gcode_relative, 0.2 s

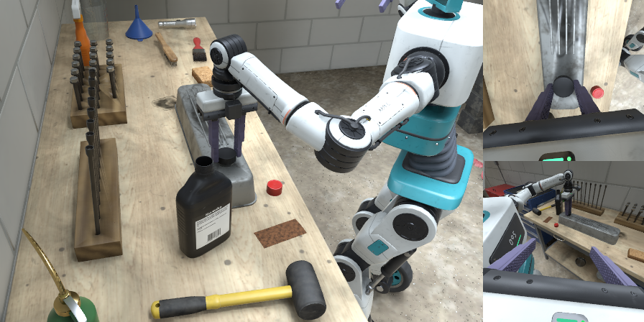R 296 -85 1224, 8 88 -48, 97 -17 -17, 128. L 391 491 999, 0 0 -100, -58 -82 0, 48. Camera -52 1212 1623, 39 -69 -61, -86 -51 4

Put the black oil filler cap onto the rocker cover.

T2 G91 G1 X0.2 Y-0.3 Z-2.8 A-0.6 B-0.6 C-0.5 S37.8
